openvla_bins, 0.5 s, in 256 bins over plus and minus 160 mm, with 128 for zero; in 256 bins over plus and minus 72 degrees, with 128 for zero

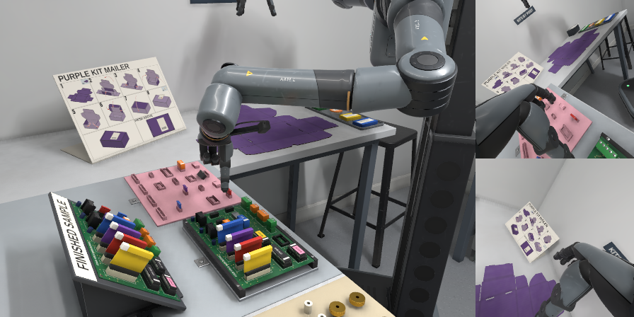R 64 -498 1378, 0 91 41, -96 -11 26, 96, tips 17 -13 122, 29 106 123, 6 107 125, -18 107 121. L -41 32 927, -1 88 48, 20 47 -86, 71, tips 17 13 122, 29 -105 123, 6 -44 75, -13 -40 67. Base. Camera 1342, 0 -91 -41

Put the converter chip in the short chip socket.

128 128 128 128 128 128 255 128 128 128 128 128 128 128 128 128 128 128 128 107 106 170 122 98 135 107 128 110 130 127 145 130 128 128 128 128 128 128 128 128 128
